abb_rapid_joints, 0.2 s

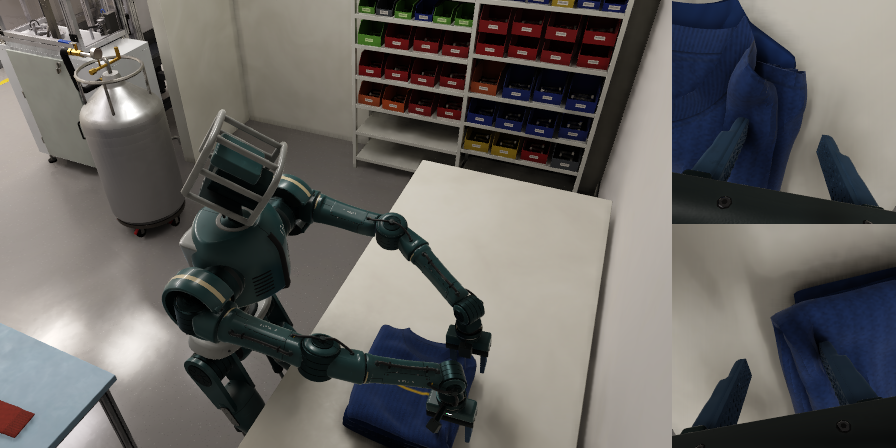R joints 85 1 -109 27 101 -71 -64, 655 -104 898, 12 0 -99, -99 -1 -12, 66. L joints 86 7 -107 39 98 -70 -57, 642 108 900, 12 -1 -99, 99 2 12, 66. Torso joints 431. Base. Camera 734 -873 2156, -34 70 -63, 91 42 -3
T_ROB_R: MoveAbsJ [84.5,0.5,-108.9,27.0,101.4,-70.5,-64.0], vmax, fine, tool0;
T_ROB_R: g_MoveTo 66.0;
T_ROB_L: MoveAbsJ [85.7,6.7,-107.1,39.0,97.9,-69.7,-56.6], vmax, fine, tool0;
T_ROB_L: g_MoveTo 66.4;
Set_torso [430.7];
Set_base [0.0,0.0,0.0];

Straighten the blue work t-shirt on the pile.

T_ROB_R: MoveAbsJ [84.4,0.2,-108.8,26.3,100.9,-69.6,-64.3], vmax, fine, tool0;
T_ROB_L: MoveAbsJ [85.9,6.7,-107.3,39.3,97.0,-68.5,-56.0], vmax, fine, tool0;
Set_base [0.1,-0.2,0.0];
